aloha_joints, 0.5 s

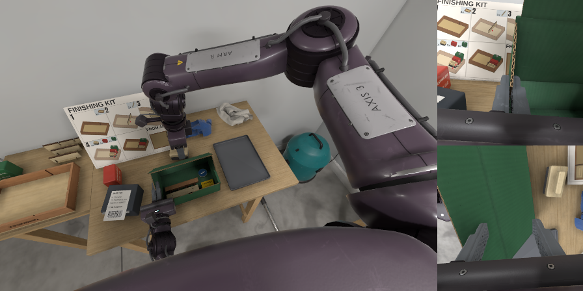R joints 103 7 -110 83 -70 14 78, 496 23 1069, 3 4 -100, 100 -1 3, 60. L joints -4 27 -67 87 72 3 29, 446 148 927, 100 6 0, 6 -100 -2, 2. Torso joints 866. Camera 126 -17 1567, 56 -15 -81, -25 -97 0
[-0.066, 0.471, -1.170, 1.512, 1.254, 0.051, 0.512, 0.02, 1.797, 0.115, -1.920, 1.457, -1.230, 0.236, 1.365, 0.55, 0.866]

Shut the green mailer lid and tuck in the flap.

[-0.065, 0.469, -1.169, 1.508, 1.254, 0.054, 0.520, 0.00, 1.730, 0.026, -1.946, 1.456, -1.217, 0.198, 1.360, 0.55, 0.866]
